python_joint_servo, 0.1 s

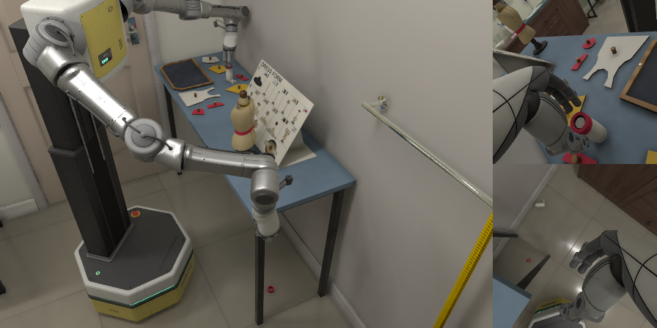R joints 54 29 -40 41 66 -82 62, 721 -286 930, -42 61 -67, 46 -49 -74, 59, tips 13 14 134, 26 88 136, 7 89 135, -11 43 71. L joints 16 63 0 22 91 -100 -136, 291 767 904, 0 0 -100, -20 98 0, 46, tips 13 -20 134, 26 -82 135, 7 -82 135, -11 -43 71. Torso joints 912. Base. Camera 920 -1170 1916, -21 74 -64, 97 26 -1
right.servo_j([0.936, 0.506, -0.695, 0.717, 1.151, -1.431, 1.087])
right.gripper.move(0.059)
right.move_thumb(0.013, 0.014, 0.134)
right.move_index(0.026, 0.088, 0.136)
right.move_middle(0.007, 0.089, 0.135)
right.move_ring(-0.011, 0.043, 0.071)
left.servo_j([0.280, 1.104, 0.006, 0.391, 1.588, -1.737, -2.369])
left.gripper.move(0.046)
left.move_thumb(0.013, -0.020, 0.134)
left.move_index(0.026, -0.082, 0.135)
left.move_middle(0.007, -0.082, 0.135)
left.move_ring(-0.011, -0.043, 0.071)
torso.move(0.912)
base.move(0.000, 0.000, 0.000)

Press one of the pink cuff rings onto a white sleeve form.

right.servo_j([0.936, 0.506, -0.695, 0.718, 1.151, -1.431, 1.087])
right.move_thumb(0.012, 0.014, 0.134)
right.move_middle(0.007, 0.089, 0.136)
left.servo_j([0.262, 1.104, 0.013, 0.417, 1.596, -1.736, -2.355])
left.gripper.move(0.047)
left.move_thumb(0.014, -0.019, 0.135)
left.move_index(0.026, -0.083, 0.136)
base.move(0.000, 0.000, -0.001)
